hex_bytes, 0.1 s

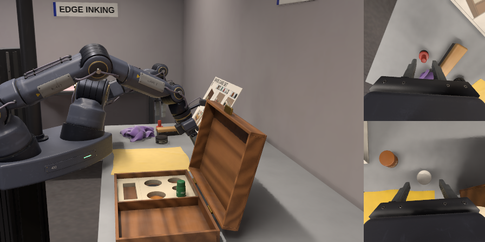R 66 429 1369, 44 89 10, 22 0 -98, 77. L -107 427 1903, 0 100 0, 65 0 -76, 40. Base. Camera 1366, 0 24 97, 100 -1 0

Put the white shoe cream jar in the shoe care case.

8058018968008008004CD7F07FC889800800800A1F800800800
